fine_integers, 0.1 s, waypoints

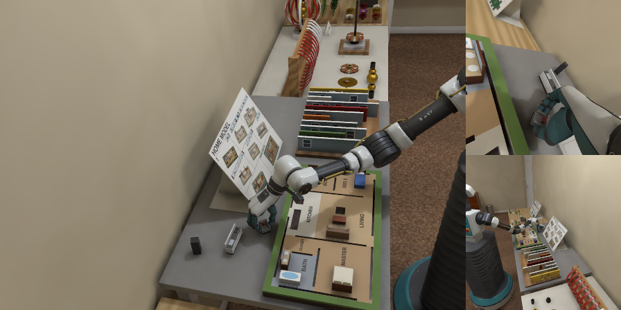R 591 -544 29, 0 0 -100, 91 -41 0, 25, tips 15 24 124, 23 64 125, 7 64 125, -10 40 60, -21 40 54. Base. Camera 1214 133 1078, -49 -61 -62, -71 69 -12
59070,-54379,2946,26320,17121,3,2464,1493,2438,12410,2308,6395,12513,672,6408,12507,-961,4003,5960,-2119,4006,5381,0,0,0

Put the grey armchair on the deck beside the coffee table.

59147,-54448,2990,26322,17121,-4,1066,1642,4608,11812,2174,5339,12201,577,5381,12092,-967,4011,5832,-2091,3987,5386,-20,-35,0
